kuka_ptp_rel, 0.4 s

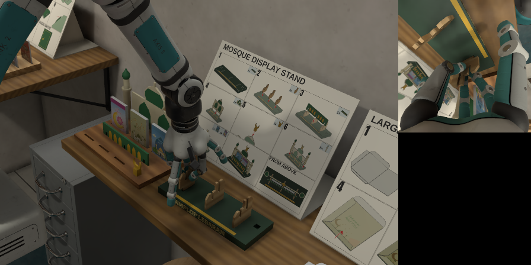R joints 3 33 115 5 24 -102, 573 -15 56, 15 3 -99, -8 100 2, 2, tips 0 -9 146, 90 -29 145, 6 7 147, -6 7 147, -90 -30 145. Torso joints 702. Base. Camera -108 -725 811, 59 59 -54, 73 -69 4

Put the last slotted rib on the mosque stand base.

PTP_REL {A1 -0.06, A2 0.70, A3 -0.05, A4 0.12, A5 -0.65, A6 -0.08}
GRIP(0.0)
